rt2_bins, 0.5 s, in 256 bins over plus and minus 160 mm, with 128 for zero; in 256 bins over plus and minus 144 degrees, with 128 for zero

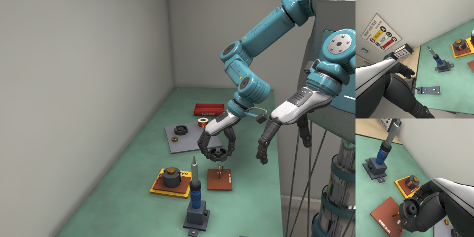R 427 -123 100, 0 0 -100, 95 -30 0, 49, tips 16 14 124, 21 78 125, 4 78 125. L 391 123 246, 0 0 -100, -100 0 0, 96, tips 15 12 123, 21 -106 124, 4 -106 125. Base. Camera 761 543 587, -27 -86 -44, -94 33 -7

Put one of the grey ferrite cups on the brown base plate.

0 128 134 119 128 128 128 164 128 128 128 128 128 128 128 128 128 128 128 128 128 128 128 0 128 128 128 128 128 128 128 128 128 128 128 128
